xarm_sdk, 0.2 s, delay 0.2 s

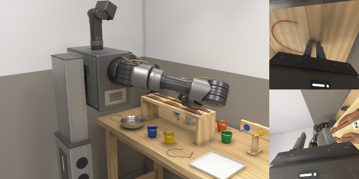R 531 -116 294, 60 80 0, 0 0 -100, 60. L 664 321 12, 0 0 -100, 96 -27 0, 15. Base. Camera -615 -1332 726, 53 80 -27, 83 -56 -2
right.set_servo_cartesian([531.0, -115.7, 294.1, -90.0, -0.1, -37.2])
right.set_gripper_position(461)
left.set_servo_cartesian([664.3, 320.9, 12.0, 179.9, 0.0, 74.3])
left.set_gripper_position(118)
base.move(0.0, 0.0, 0.0)

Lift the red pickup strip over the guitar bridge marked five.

right.set_servo_cartesian([531.1, -115.7, 294.0, -90.0, 0.0, -37.2])
left.set_servo_cartesian([664.3, 320.8, 11.9, 179.8, 0.0, 74.3])
left.set_gripper_position(43)
base.move(0.1, 0.0, 0.0)
